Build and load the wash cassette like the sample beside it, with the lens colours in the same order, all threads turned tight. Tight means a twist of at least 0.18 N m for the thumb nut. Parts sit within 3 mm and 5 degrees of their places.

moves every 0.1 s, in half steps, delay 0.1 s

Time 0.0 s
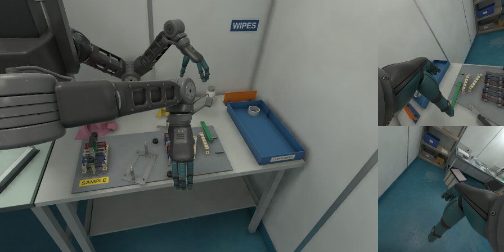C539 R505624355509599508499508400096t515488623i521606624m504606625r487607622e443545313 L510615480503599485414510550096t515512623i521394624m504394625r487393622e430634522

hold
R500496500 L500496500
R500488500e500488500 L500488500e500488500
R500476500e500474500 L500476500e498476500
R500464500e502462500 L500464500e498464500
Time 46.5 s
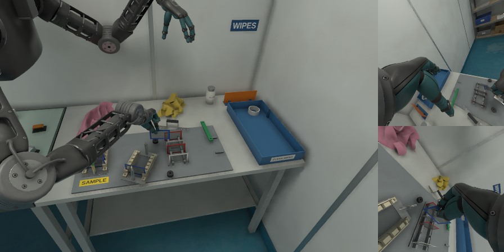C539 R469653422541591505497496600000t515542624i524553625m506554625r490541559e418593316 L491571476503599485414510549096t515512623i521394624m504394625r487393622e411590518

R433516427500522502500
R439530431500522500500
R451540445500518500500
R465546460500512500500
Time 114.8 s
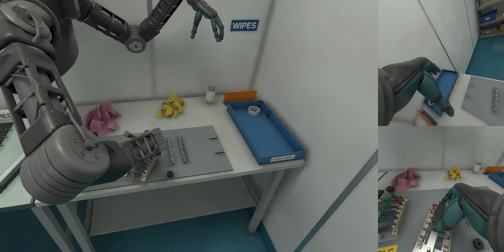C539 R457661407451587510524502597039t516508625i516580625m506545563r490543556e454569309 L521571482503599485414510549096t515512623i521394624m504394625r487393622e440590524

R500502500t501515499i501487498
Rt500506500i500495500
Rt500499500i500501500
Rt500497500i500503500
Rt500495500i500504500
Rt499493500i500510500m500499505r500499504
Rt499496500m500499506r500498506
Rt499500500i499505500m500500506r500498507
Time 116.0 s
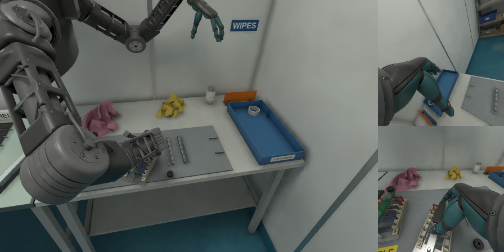C539 R457660407451587511524502597050t515502625i515591626m506544572r490540565e453568308 L521571482503599485414510549096t515512623i521394624m504394625r487393622e440590524

R500454500
R502470500
R500488500
hold
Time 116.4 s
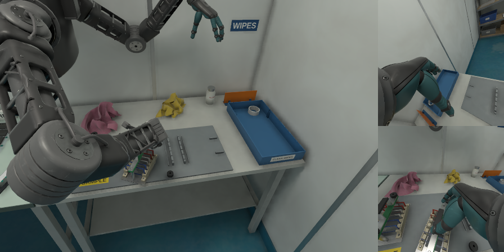C539 R457652407452587511525502597050t515502625i515591626m506544574r490541566e452564306 L521571482503599485414510549096t515512623i521394624m504394625r487393622e440590524

hold
hold
B499500491
B499500475
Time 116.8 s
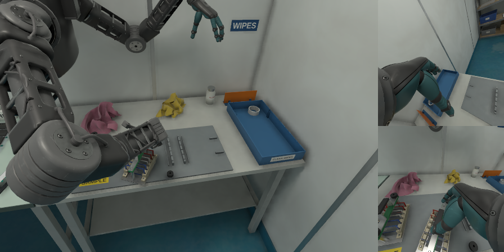C539 R457651407451587511525502597050t515502625i515591626m506544574r490541566e452564306 L521571482503599485414510550096t515512623i521394624m504394625r487393622e440590524

B500500457
B501500445
B500500440
B500500443
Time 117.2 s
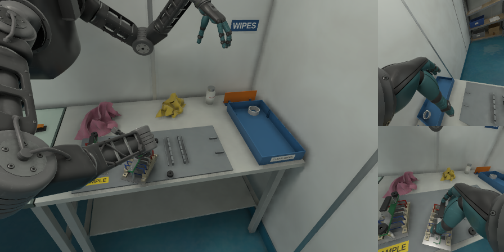C539 R453651397453587517538502593050t515502625i515591626m506544574r490541566e437564299 L527571463501599485421510561096t515512623i521394624m504394625r487393622e451590517

B500500452
B500500468
B500500487
hold
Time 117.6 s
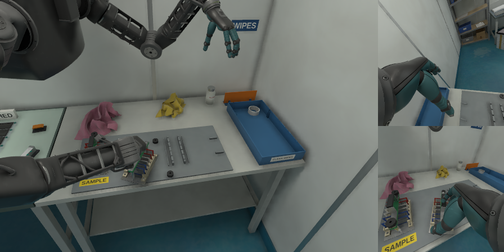C539 R448651389456587523549502587050t515502625i515591626m506544574r490541566e418564293 L529571446499599485430510570096t515512623i521394624m504394625r487393622e463590507

hold
hold
hold
hold
hold
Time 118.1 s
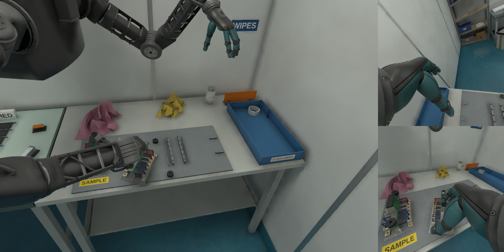C539 R448651389456587523549502587050t515502625i515591626m506544574r490541566e418564293 L529571446499599485429510570096t515512623i521394624m504394625r487393622e463590507

Li499500500m500507500r500502500
Li497500500m500533494r500520501
Li495500500m501555473r501551487
Li495500500m502550457r502562457
Lm502527461r502541448
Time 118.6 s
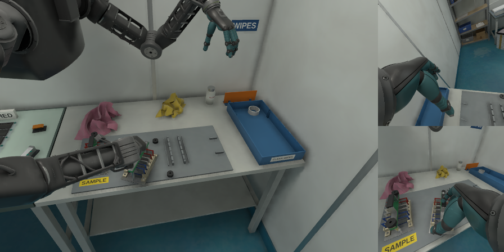C539 R448651389456587523549502587050t515502625i515591626m506544574r490541566e418564293 L529571446499599485429510570085t515512623i518395624m504429617r488418621e463590507

Lr502515463
Lm500502492r501500484
Lm500501495r500500494
Lm500500496
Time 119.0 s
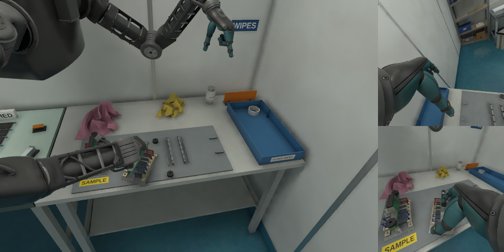C539 R448651389456587523549502587050t515502625i515591626m506544574r490541566e418564293 L529571446499599485429510570072t515512623i515395624m506456578r490460569e463590507

hold
hold
Rt502502500i500502500m500500501
Rt526516500i502510498m499500512r500499504
Rt551541490i505532489m498520541r499503527
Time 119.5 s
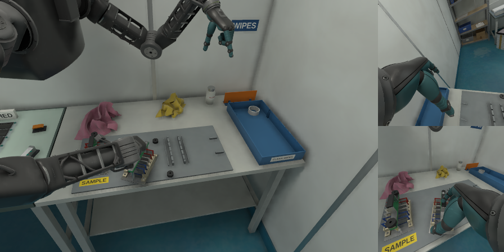C539 R448651389456587523549502587050t515503625i515591626m506544574r490541566e418564293 L529571446499599485429510570072t515512623i515395624m506456574r490460566e463590507

Rt553565472i508541480m497570548r496539552
Rt525576456i509536477m499602517r493592535
Rt491564458i507521483m500583489r494598502
Rt480538475i504510491r496564479
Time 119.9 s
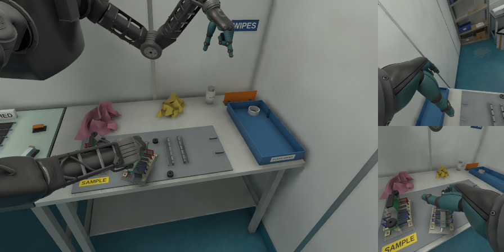C539 R448651389456587523549502587040t576566600i523633608m503609627r486580620e418564293 L529571446499599485429510570072t515512623i515395624m506456574r490460566e463590507

Rt490513490i501503497m501509493r500518488
Rt499497504i495484514m500486510r499500500
Rt496482511i490452528m499442518r501463519
Rt486469513i492422525m500406491r505417506
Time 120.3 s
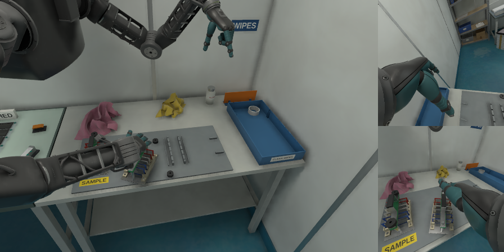C539 R448651389456587523549502587025t560601576i525639603m504644611r483640602e418564293 L529571446499599485429510570072t515512623i515395624m506456574r490460566e463590507

Rt473459504i497426511m502418456r507409470
Rt470461494i500456500m505457452r506441448
Ri500484497m502490476r502481463
Rt489487496i500496499m500498493r501497488
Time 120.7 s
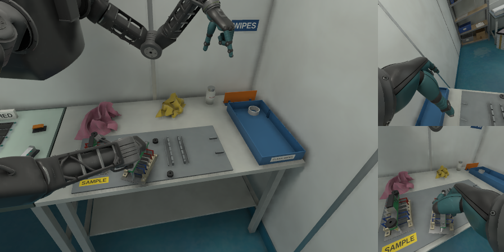C539 R448651389456587523549502587000t534560586i517556627m506545583r489542583e418564293 L529571446499599485429510570072t515512623i515395624m506456574r490460566e463590507

Rt495498498i500497499m500500496r500500494
Rt497497499i501495499
hold
Ri500498499
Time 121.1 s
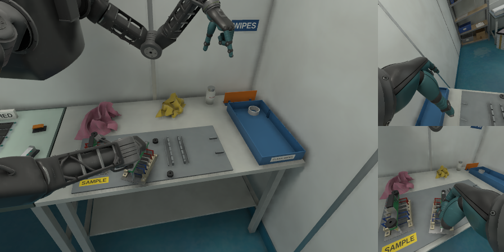C539 R448651389456587523549502587000t523547581i517550625m506544575r490540567e418564293 L529571446499599485429510570072t515512623i515395624m506456574r490460566e463590507

hold
hold
Ri500498500
Lt500497501i500506501
L496510495500504500500t500488502i500517502
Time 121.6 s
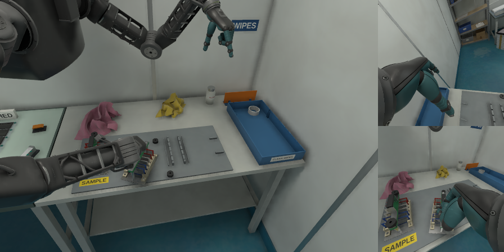C539 R448651389456587523549502587000t521545581i517548624m506544574r490540566e418564293 L529571446499599485429510570072t515512623i515395624m506456574r490460566e463590507

Ri500501500 L490526486502508499500t500489501i500516501
L481542478502514499500t500488500i500513500
L478554473502518499500t500491500i500512500
Ri500499500 L474568466502522499500t500489500i500513500
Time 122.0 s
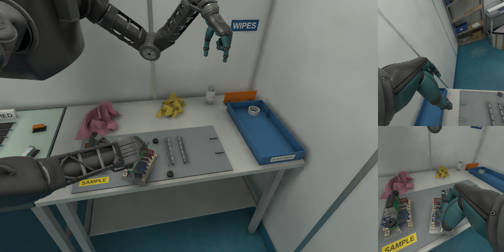C539 R448651389456587523549502587000t521545581i517547624m506544574r490540566e418564293 L527577443498599486434509574051t515500625i515412625m506456574r490460566e461593507

L468580459502526501500t500488500i500505500
Ri500499500 L465586456504528501500t500490500i500505500
Ri500501500 L465586456504528499500t500501500i500502500
L465584456502528499500t500494499i501512498m500500498r500500498
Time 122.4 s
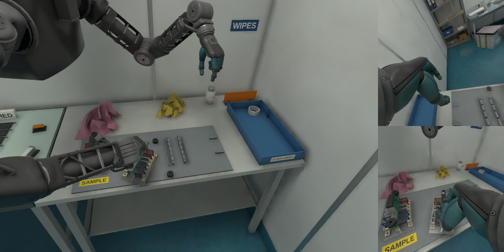C539 R448651389456587523549502587000t521544581i517547624m506544574r490540566e418564293 L520593435496599489449508585032t515486625i515423625m506456574r490460566e454599506

L465586456502530499500t500497500i500501500m500501500r501500500
L465586458504530499500t500496500m500500501
L465584458503528497500t500494499i500502500m500500501r500500501
Ri500502501 L465586458501526498500t500498500i500498500e476522482
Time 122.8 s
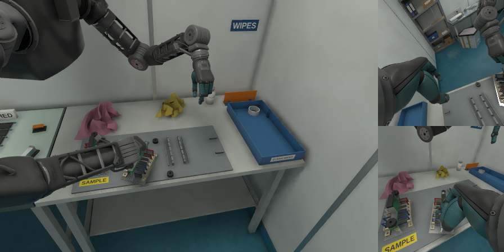C539 R448651389456587523549502587000t521544580i518546624m506544574r490540566e418564293 L512612426494600492469506595026t515483624i515427625m506457574r491460566e449604505

L465586456502528499500
L465586456503528497500e495504495
L465584458503528497500e500498500
L466586460501528498500e503498495
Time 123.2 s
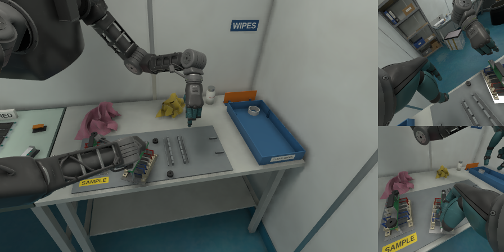C539 R448651389456587523549502587000t521544581i518548625m506544574r490540566e418564293 L504631416495600495490504599025t515481624i515425625m506457574r490460566e445608502

L464586454501528498500e509496489
L465584456501528498500e507500479
L468584459501526498500
L466584460501526498500
